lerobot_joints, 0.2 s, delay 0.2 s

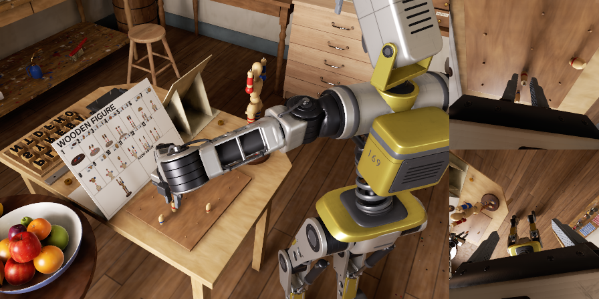R joints 151 18 -121 80 -34 98 -131, 392 -94 546, 0 0 -100, 0 -100 0, 110. L joints 94 107 -130 103 -101 55 -47, 214 532 55, 0 0 -100, -73 -68 0, 26. Torso joints 456. Base. Camera -551 577 983, 70 -20 -68, -27 -96 0
{"right_j1.pos": 151.2, "right_j2.pos": 18.3, "right_j3.pos": -120.8, "right_j4.pos": 79.5, "right_j5.pos": -34.0, "right_j6.pos": 98.1, "right_j7.pos": -131.2, "right_grip.pos": 100, "left_j1.pos": 93.6, "left_j2.pos": 106.8, "left_j3.pos": -129.9, "left_j4.pos": 103.0, "left_j5.pos": -100.7, "left_j6.pos": 54.8, "left_j7.pos": -47.1, "left_grip.pos": 24, "t1.pos": 456.1, "forward.pos": 0.0, "left.pos": 0.0, "turn_left.pos": 0.0}

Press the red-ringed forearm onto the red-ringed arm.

{"right_j1.pos": 151.3, "right_j2.pos": 18.3, "right_j3.pos": -120.8, "right_j4.pos": 79.5, "right_j5.pos": -34.0, "right_j6.pos": 98.1, "right_j7.pos": -131.2, "right_grip.pos": 100, "left_j1.pos": 86.4, "left_j2.pos": 100.9, "left_j3.pos": -131.2, "left_j4.pos": 99.3, "left_j5.pos": -98.2, "left_j6.pos": 45.7, "left_j7.pos": -45.4, "left_grip.pos": 24, "t1.pos": 455.8, "forward.pos": -0.2, "left.pos": 0.0, "turn_left.pos": 0.0}
